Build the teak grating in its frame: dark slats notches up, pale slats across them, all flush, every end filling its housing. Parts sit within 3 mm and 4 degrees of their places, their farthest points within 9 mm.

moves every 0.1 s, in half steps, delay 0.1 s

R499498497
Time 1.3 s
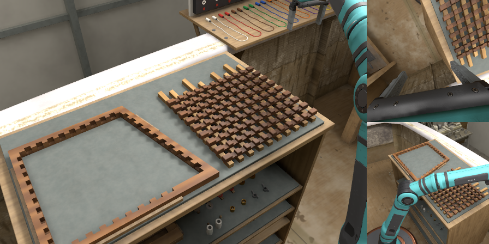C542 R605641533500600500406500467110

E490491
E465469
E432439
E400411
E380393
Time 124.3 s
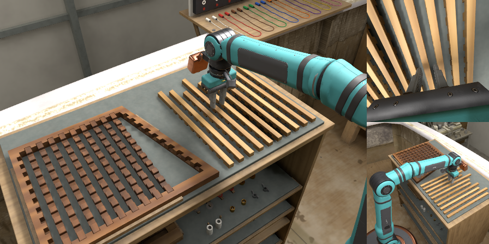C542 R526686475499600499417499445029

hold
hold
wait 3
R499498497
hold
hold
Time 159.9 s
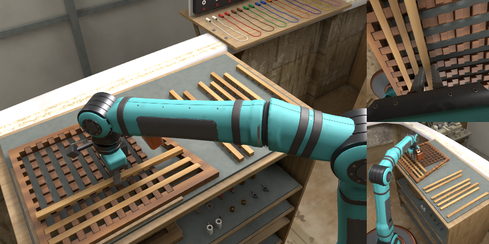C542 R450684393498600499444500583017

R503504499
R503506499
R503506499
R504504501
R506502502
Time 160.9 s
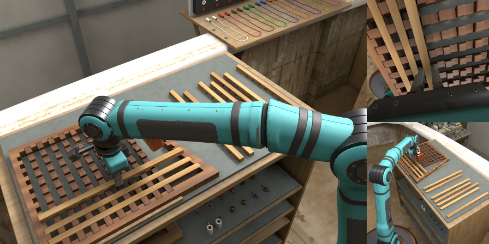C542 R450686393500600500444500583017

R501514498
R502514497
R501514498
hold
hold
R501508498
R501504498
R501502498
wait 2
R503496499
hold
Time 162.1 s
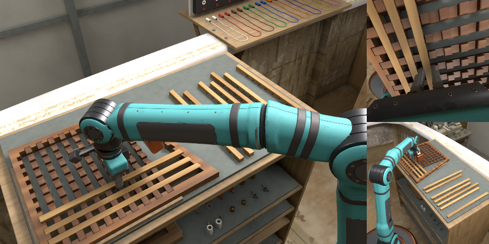C542 R450688393500600500444500583017

hold
hold
R503496499500500500511
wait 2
R501498498
hold
R502488497
R502480497
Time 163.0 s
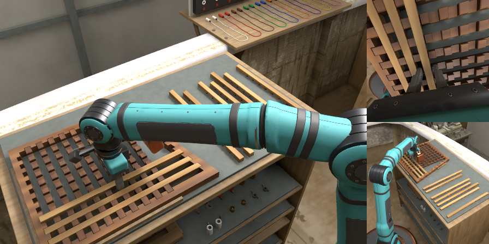C542 R450688393500600500444500583028

R506476492
R510482485
R513492480
R517498478
R514506483
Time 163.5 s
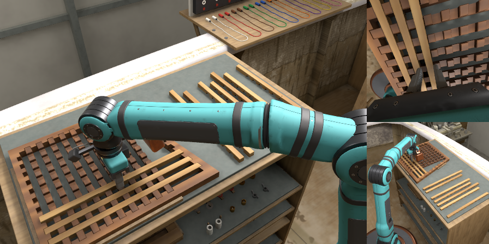C542 R451686391500600500444500583028

R509510489
R503516495
R501518498
R501522498
R501524498501500498500
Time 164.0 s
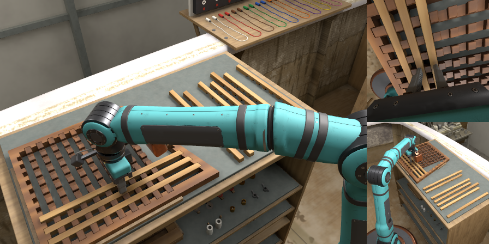C542 R453688390499600500444500583028

R501520498
hold
R501514498
R501504498
R501502498
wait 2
R504486501
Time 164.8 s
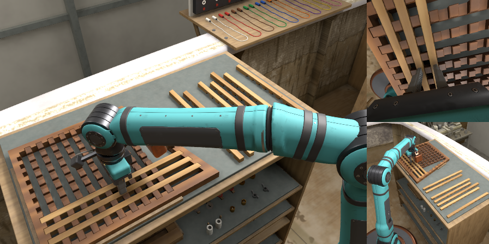C542 R453688390500600500444500583028

R512472508499496502500
R533464529499486502500
R561464556500474500500
R582472578500466500500
R594482591502460501500
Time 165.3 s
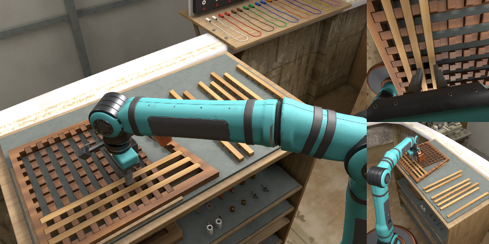C542 R459684396500600500437500577028

R599488594502458501500
R600494595501456499500
R600496596501456499500
R601498596502456499500
R603498597501456502500
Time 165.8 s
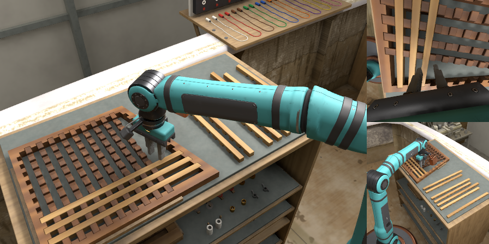C542 R479682416500600499416500554028

R602498598502456499500
R602498599502456499500
R601498598502456499500
R602498598502456499500
R601496596502456499500
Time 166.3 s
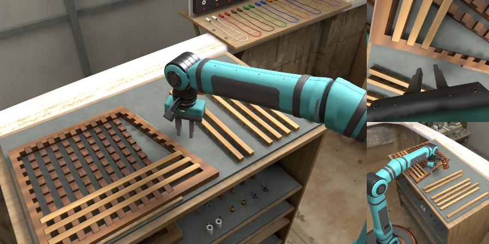C542 R500682437500600499403500524028

R602496595502456500500
R600496597502456500500
R601498597502456500500
R601498597502456500500
R600498598500456500500
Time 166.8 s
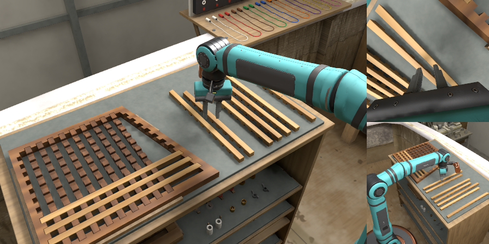C542 R521682457500600500400500491028

R601498597500456500500
R601498597502456498500
R601500597502456499500
R594506591503460499500
R585514582501464498500
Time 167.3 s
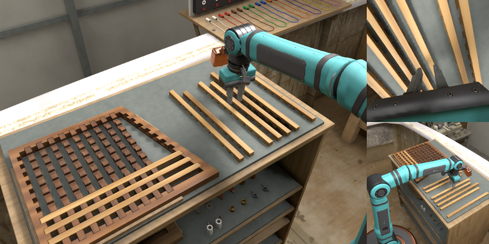C542 R542682478500600500409500459028

R563518562501472498500
R544522540500482500500
R522516518500490500500
R510508506
hold
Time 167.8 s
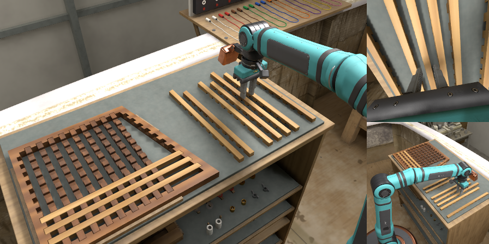C542 R553686489500600499417499445028

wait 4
R499496497
hold
R499498497
hold
hold
R501508498
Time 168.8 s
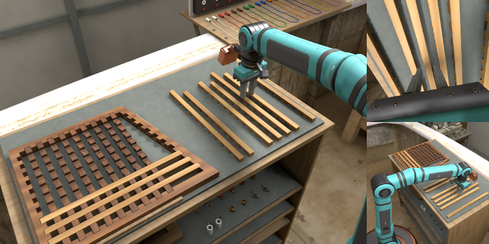C542 R553687489500600500417500445028

R501518498
R499526497
R499524497
R499516497
R501508498
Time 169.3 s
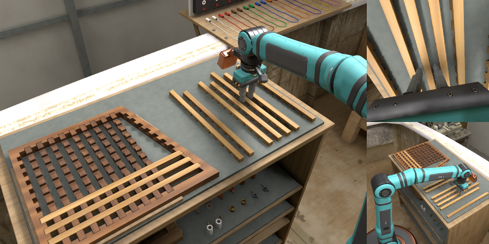C542 R553691489500600500417500445028

hold
hold
hold
R501496498502498501472
hold
hold
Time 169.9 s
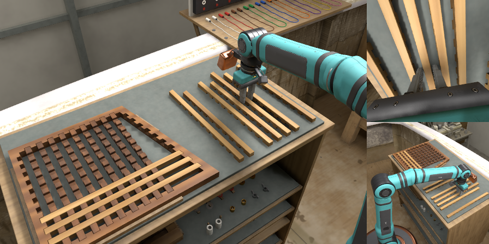C542 R553692489500600500417500444018

R501498498500500500500
R501496498
R501480498
R496462495500502500500
R479440481500510500500
R457428464500518500500
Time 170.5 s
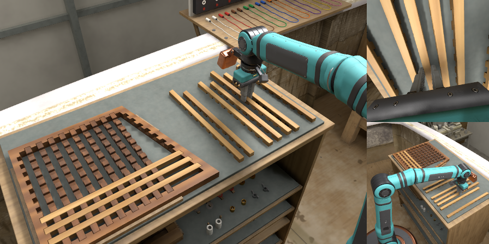C542 R553689489500600500417500444017

R431430441500528500500
R412446425500536500500
R399468415500542500500
R394484412500544500500
R394492410500544500500
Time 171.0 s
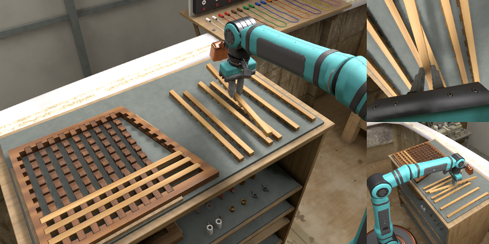C542 R538677477500600500407500463017

R393496409499544502500
R393498409500544502500
R393498409500544502500
R394498409500544502500
R392498409500544502500
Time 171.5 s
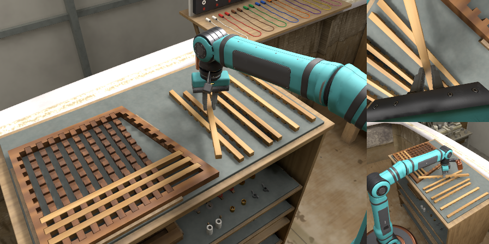C542 R515677458500600501400500495017

R392496410500544502500
R392496411498546500500
R393498411498546500500
R394498411498544500500
R393498409499544502500
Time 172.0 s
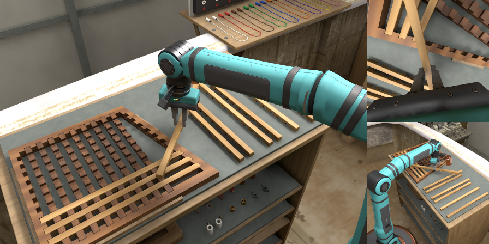C542 R492677439501600501404500529017

R394496409499544503500
R394498410497544503500
R393498410496544502500
R394498408497544502500
R393500409498544501500
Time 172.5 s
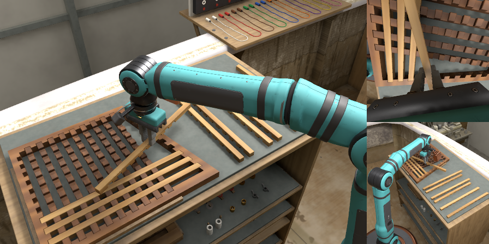C542 R468677420499600500419500558017

R396506412498544501500
R403514418497540503500
R426522436497532503500
R450528457499522502500
R475526476
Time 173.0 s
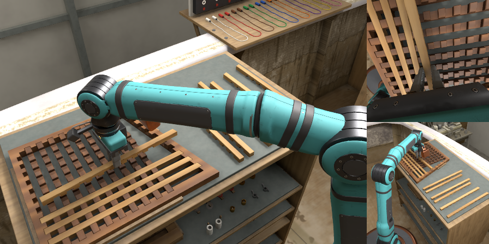C542 R447679402499600499440500580017

R491522491
hold
R503504499
hold
hold
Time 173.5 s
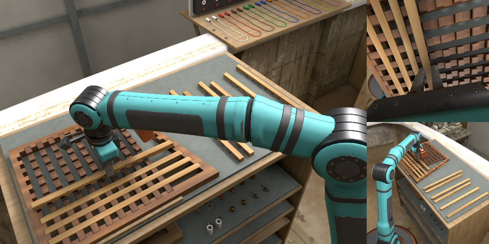C542 R443684400498600499444500583017

hold
hold
hold
R503496499
R504496501
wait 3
R503500499
R503504499
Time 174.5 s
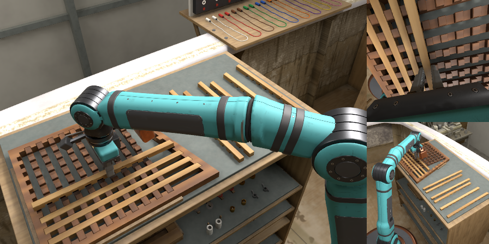C542 R444684400499600499444500583017

R504506501
R504504501
R506502502
R506500502
R506502502501500498500
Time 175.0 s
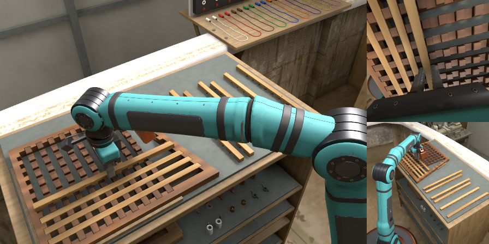C542 R444685400499600499444500583017

R504504501502500497500
R503508499
R501510498
R502512497
R502514497
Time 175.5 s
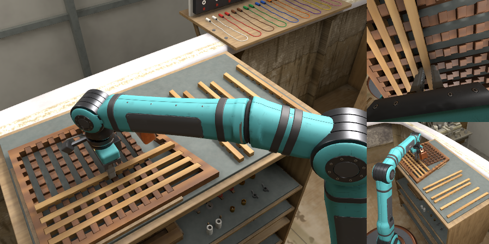C542 R444687400500600500444500583017

R501516498
R501516498
hold
hold
R501506498
R501502498
hold
hold
R503496499
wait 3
R503496499500500500511
